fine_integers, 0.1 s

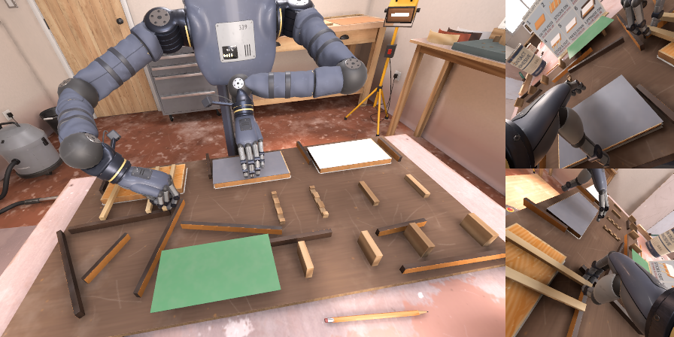R 516 -285 46, 0 0 -100, 7 100 0, 7, tips 15 35 124, 23 57 125, 6 57 125, -10 43 56, -22 42 51. L 407 -49 53, 1 -1 -100, -100 5 -1, 96, tips 15 28 114, 21 -121 115, 4 -121 116, -12 -122 112, -28 -117 93. Base. Camera 974 -116 482, -77 12 -63, 21 98 -6
51640,-28494,4550,1038,31375,-20,672,1521,3513,12379,2330,5670,12544,634,5700,12520,-1010,4332,5577,-2181,4191,5105,40691,-4896,5286,-21622,22764,-193,9600,1537,2780,11380,2105,-12077,11461,409,-12143,11572,-1227,-12232,11176,-2807,-11683,9252,0,0,0

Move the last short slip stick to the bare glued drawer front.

51687,-28466,4442,1039,31391,-48,0,1571,3709,12330,2394,5568,12495,579,5650,12469,-1014,4303,5570,-2140,4190,5103,40705,-4913,5254,-21623,22767,-185,9600,1542,2812,11395,2096,-12029,11468,413,-12120,11578,-1217,-12190,11197,-2870,-11859,9069,3,-1,3
